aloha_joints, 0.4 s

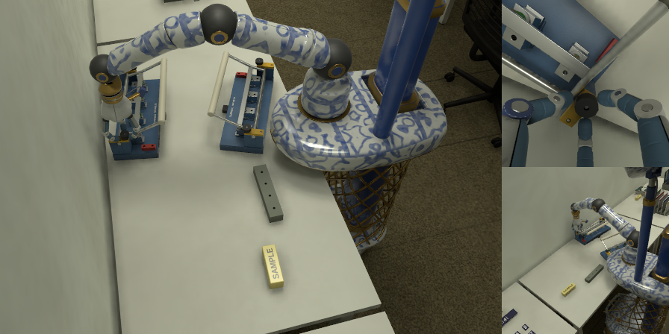R joints 3 58 -9 61 8 61 -99, 663 -84 110, 1 -2 -100, 5 100 -2, 33, tips 0 -24 146, 21 12 147, -22 12 147. Torso joints 573. Base. Camera 528 945 1158, -15 -60 -78, -97 25 0
[0.051, 1.009, -0.163, 1.064, 0.142, 1.064, -1.726, 0.24, 0.000, -0.024, 0.146, 0.021, 0.012, 0.147, -0.022, 0.012, 0.147, 0.573, 0.000, 0.000, 0.000]

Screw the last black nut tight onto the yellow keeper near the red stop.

[0.138, 1.002, 0.012, 1.061, -0.028, 1.065, -2.573, 0.23, 0.000, -0.024, 0.146, 0.021, 0.012, 0.147, -0.022, 0.012, 0.147, 0.572, 0.000, 0.000, 0.000]
